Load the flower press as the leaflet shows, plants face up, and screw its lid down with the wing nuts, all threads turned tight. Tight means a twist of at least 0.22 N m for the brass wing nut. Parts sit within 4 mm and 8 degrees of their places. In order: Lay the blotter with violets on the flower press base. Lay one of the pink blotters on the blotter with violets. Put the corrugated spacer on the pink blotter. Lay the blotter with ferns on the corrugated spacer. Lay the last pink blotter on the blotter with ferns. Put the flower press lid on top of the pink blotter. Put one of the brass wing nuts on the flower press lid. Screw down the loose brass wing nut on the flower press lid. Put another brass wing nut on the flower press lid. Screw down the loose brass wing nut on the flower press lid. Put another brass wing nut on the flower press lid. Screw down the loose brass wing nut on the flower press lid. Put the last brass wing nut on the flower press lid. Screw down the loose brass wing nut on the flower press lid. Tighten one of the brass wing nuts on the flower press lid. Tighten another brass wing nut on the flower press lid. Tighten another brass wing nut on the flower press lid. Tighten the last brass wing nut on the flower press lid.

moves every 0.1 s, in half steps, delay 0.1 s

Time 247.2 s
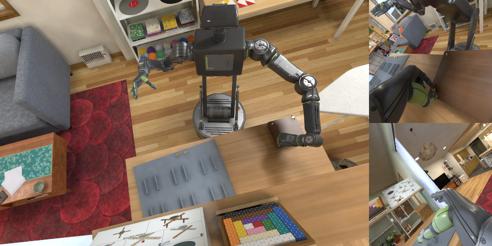C565 R410750416554508416422467447096t515488623i521606624m504606625r487607622l472604602e424815511 L601823357500600500591500459008t515469625i516437625m507456570r490461563l478460557e626762416

L496432502499444502500m500500502e546466549
L496448500500440500500m500500502r500499501e540474551
L496466500500436500500m500500502r500499501l501501501e538482554
L496470500499432502500
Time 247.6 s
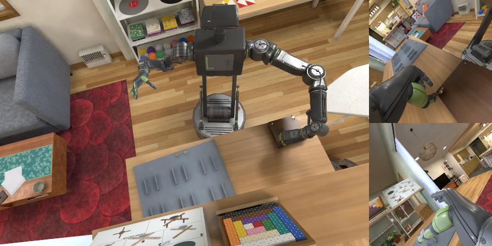C565 R410750416554508416422467447096t515488623i521606624m504606625r487607622l472604602e424815511 L601811357500600500600500500010t515470624i516435626m507456573r490460565l478460558e636756427

L496470500499432502500
L496470500499432502500
L494474499499430502500
L494482499502430501500
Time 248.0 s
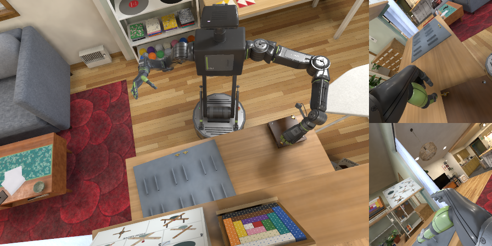C565 R410750416554508416422467447096t515488623i521606624m504606625r487607622l472604602e424815511 L600805357500600500587500549010t515470624i516435626m507456574r490460566l479461559e642753438

L494492499502432501500
L492502498499432502500
L492508498499430502500
L495512497500430500500
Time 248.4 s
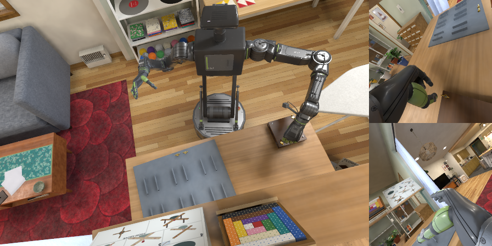C565 R410750416554508416422467447096t515488623i521606624m504606625r487607622l472604602e424815511 L599804356500600500546500589010t515470624i516435626m507456574r490460566l479461559e645752445

L495514497502430501500
L495516497500430500500e492496477
L497518498500430500500
L496518495499430502500
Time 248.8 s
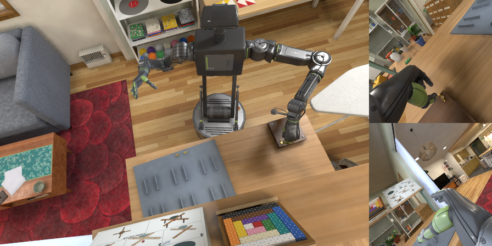C565 R410750416553508416422467447096t515488623i521606624m504606625r487607622l472604602e424815511 L598807356500600500503500600010t515470624i516435626m507456574r490460566l479461559e644752442

R500500500 L497524498500430500500
L495524497500430500500
L495524497500434500500
L497524498500444500500e467506449
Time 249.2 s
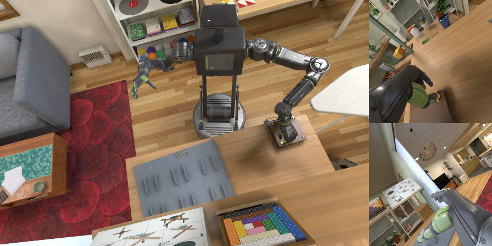C565 R410750416553508416422467447096t515488623i521606624m504606625r487607622l472604602e424815511 L597812355500600500453500588010t515470624i516435626m507456574r490460566l479461559e639754433

L498522499500454500500
L498514499500466500500
L497508501500478500500
L499504502500490500500
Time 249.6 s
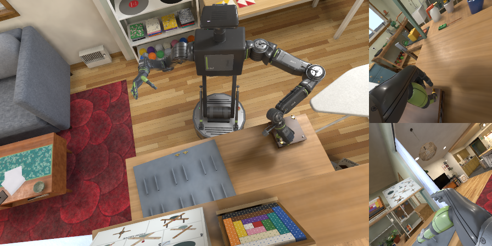C565 R410750416554508416422467447096t515488623i521606624m504606625r487607622l472604602e424815511 L597816355500600500425500566010t515470624i516435626m507456574r490460566l479461559e634756424

hold
hold
hold
B500499498
B500496490
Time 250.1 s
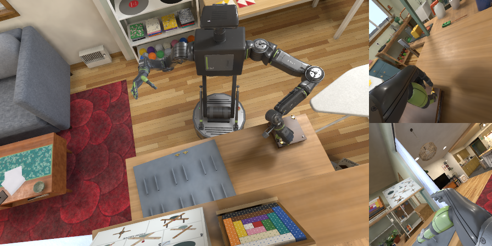C565 R410750416554508416422467447096t515488623i521606624m504606625r487607622l472604602e424815511 L596817355500600500422500563010t515470624i516435626m507456574r490460566l479461559e633756423

B500490478
B499484465
B499479454
B499475444
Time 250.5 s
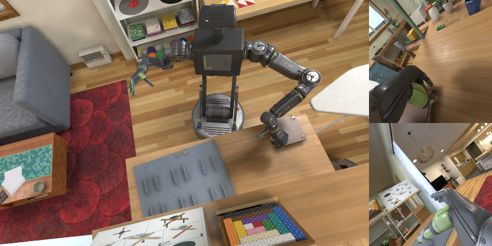C565 R403749423548508413419467452096t515488623i521606624m504606625r487607622l472604602e422815517 L586817350500600500426500568010t515470624i516435626m507456574r490460566l479461559e625756417

B498472437
B498469430
B498467426
B498466423
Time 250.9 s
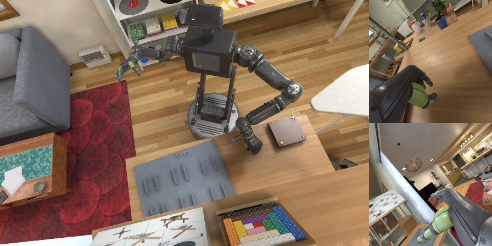C565 R381750447531508405411467468096t515488623i521606624m504606625r487607622l472604602e417815536 L547817342500600500440500580010t515470624i516435626m507456574r490460566l479461559e598756400

B497465423
B497466424
L501496503 B497468428
B498471434
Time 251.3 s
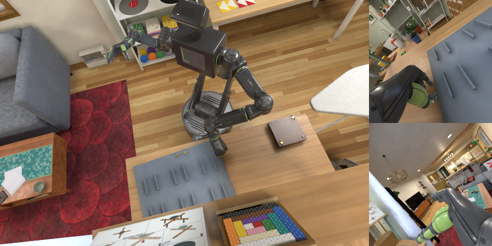C565 R361750482509508401406467489096t515488623i521606624m504606625r487607622l472604602e417815560 L498817342500600500460500592010t515470624i516435626m507456574r490460566l479461559e562756386

B499474442
B499479451
B499483461
B500488473
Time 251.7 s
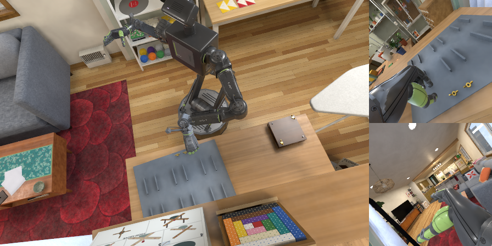C565 R351750513491508401406468506096t515488623i521606624m504606625r487607622l472604602e421815579 L461817350500600500477500597010t515470624i516435626m507456574r490460566l479461559e532756382

B500493486
hold
hold
hold
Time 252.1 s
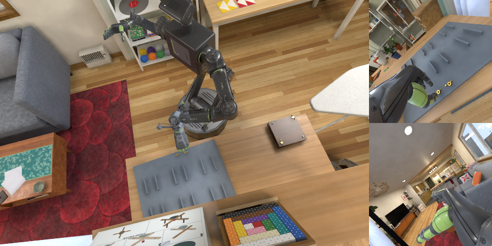C565 R349750522486508401406468511096t515488623i521606624m504606625r487607622l472604602e422815585 L450817354500600500482500598010t515470624i516435626m507456574r490460566l479461559e523756381

hold
hold
hold
L514514499
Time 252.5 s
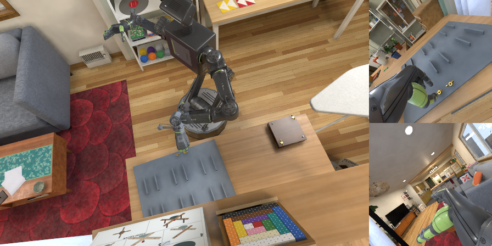C565 R350750521486508401406467511096t515488623i521606624m504606625r487607622l472604602e422815584 L451817353500600500482500598010t515470624i516435626m507456574r490460566l479461559e523756381

L528532495500498500500
L534540494
L528536495500498500500i499501500
L520530498t500496499i500505499m500500499r500500499
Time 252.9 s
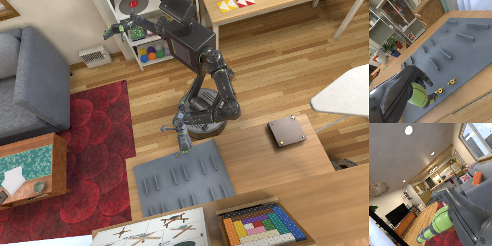C565 R350750521486508401406467511096t515488623i521606624m504606625r487607622l472604602e422815584 L456824352500600500481500598010t515470624i516435626m507456574r490460566l479461559e527759383

L510526499t500501500i500501500m500500501r499500500
L503522499t501496499i501504499m499500500r500500499
L500522500t500502500i500499500m499500501r500500501
L499522502t500497500i500504499m500500499r501500500
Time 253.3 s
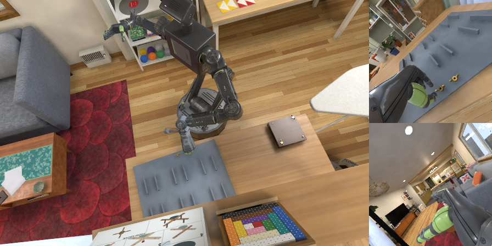C565 R350750522486508401406467511096t515488623i521606624m504606625r487607622l472604602e422815584 L458830352500600500481500598006t515468623i516439625m506456574r490460565l479461559e528761383

L502520501t501494499i501507498m500500497r500500498l500500498
L502512501t501490498i501510497r500500497
Lt500502501i499496501m500500501r500500501l500500501
Lr500500502
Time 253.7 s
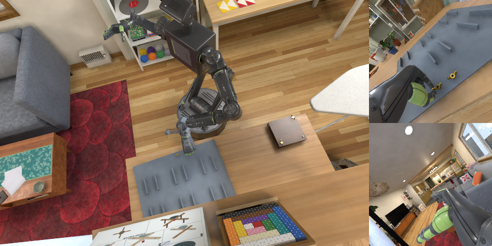C565 R350750522486508401406467511096t515488623i521606624m504606625r487607622l472604602e422815584 L458833352500600500481500598000t516463623i517445623m506456571r490460564l479461558e527762383

Lt499504501i499494502
Lt500496499i500503499m500500499r500500499l500500499
Lt500495500i500503500m500500501r499500500l500501500
Li500503501m500500501
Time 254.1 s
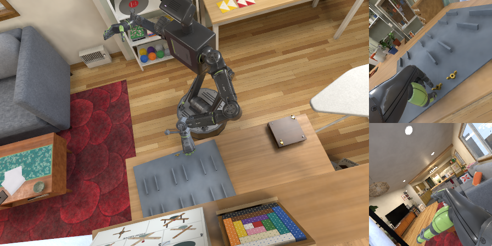C565 R350750522486508401406467511096t515488623i521606624m504606625r487607622l472604602e422815584 L458833352500600500481500598001t515465624i516441624m506456573r490460565l479461559e527762383

Lt500498501r500500501l500500501
Lt500497500i501504500
Lt500496500i501506500
Lt500496500i501506500
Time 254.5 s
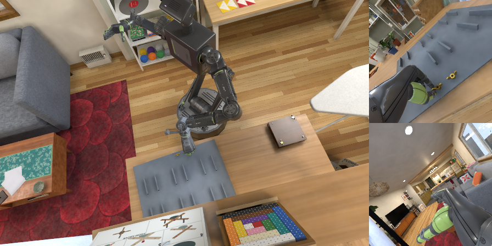C565 R350750522486508401406467511096t515488623i521606624m504606625r487607622l472604602e422815584 L458833352500600500481500598000t515462624i516443626m506456574r490460566l478461560e527762383

Lt499500500i500503499
Lt501496498i501506497m500500499r500500499l501500499
Lt501491496i501509496m500500497r500500497l501500497
Lt502488496i502510496
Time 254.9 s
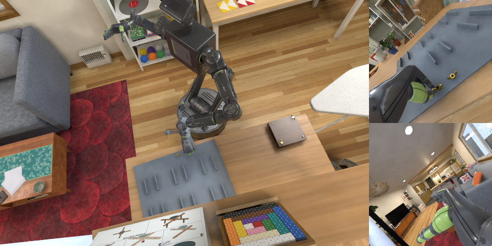C565 R350750522486508401406467511096t515488623i521606624m504606625r487607622l472604602e422815584 L458833352500600500481500598000t515461624i516447625m506456574r490460566l479461559e527762383

Lm500500497r500500497l501500497
L500496500m500500497r500500497l501500497
L500490500t501490496m500500497r500500497
L500482500i501510496m500500497r500500497l500500498
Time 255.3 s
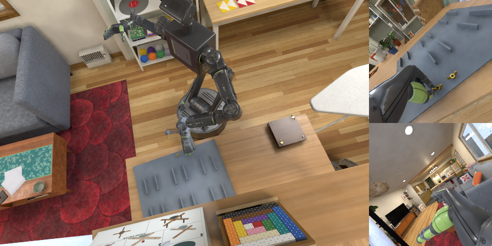C565 R350750522486508401406467511096t515488623i521606624m504606625r487607622l472604602e422815584 L458833352500600500481500598000t515460624i517447625m506456570r490460562l479461555e527761383

L501472503m500500497r500500497l500500498
L501464503
L498450503m500500497r500499498l500499498e507480500
L494440506500498500500e501478498
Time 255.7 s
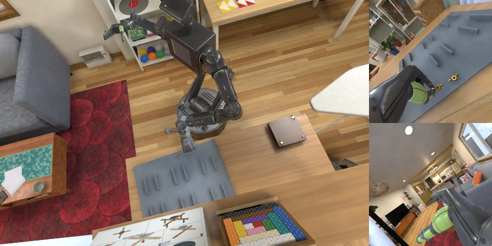C565 R350750522486508401406467511096t515488623i521606624m504606625r487607622l472604602e422815584 L458828352500600500481500598000t515460624i516447625m506456567r491460559l479461553e528760383

L481446521500492500500m500500497e481480494
L466464538500486500500m500499498r499499499l500499499
L463484541500486500500
L468498532500490500500
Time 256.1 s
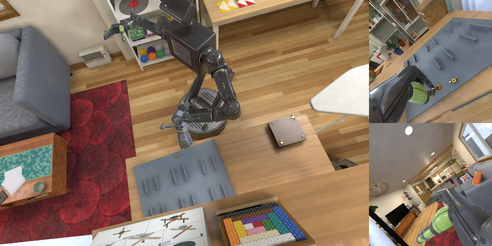C565 R350750522486508401406467511096t515488623i521606624m504606625r487607622l472604602e422815584 L454818357500600500475500597000t515460624i516447625m506456564r490459557l479460552e524756382

L483502518500494500500m500500499r500499499l500499499
hold
hold
Lr500498499
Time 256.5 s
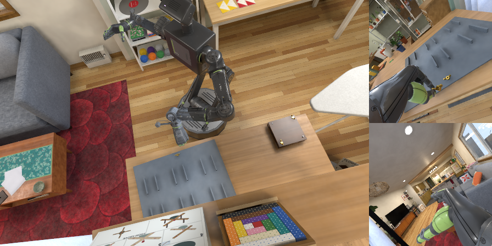C565 R350750522486508401406467511096t515488623i521606624m504606625r487607622l472604602e422815584 L450817361500600499470501596000t515460624i516447625m506455563r490458556l478458551e519757381

hold
hold
B500501502
B500505510
B500512520
